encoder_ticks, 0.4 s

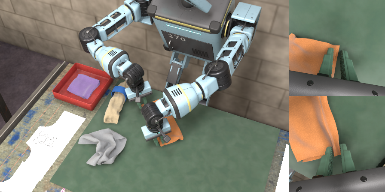R joints 109 28 -86 102 88 -84 29, 478 -65 877, -5 15 -99, 69 -71 -14, 16. L joints 121 3 -110 46 106 -87 85, 629 90 875, -11 10 -99, 70 -70 -15, 16. Torso joints 393. Base. Camera 1405 447 2158, -58 -31 -75, -44 90 -3
3292,2366,1067,3204,3045,1094,2383,16,3428,2084,801,2566,3250,1057,3015,16,393,0,0,2048

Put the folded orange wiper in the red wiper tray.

3306,2366,1050,3210,3004,1081,2392,16,3424,2096,819,2583,3240,1109,3022,16,393,0,0,2048
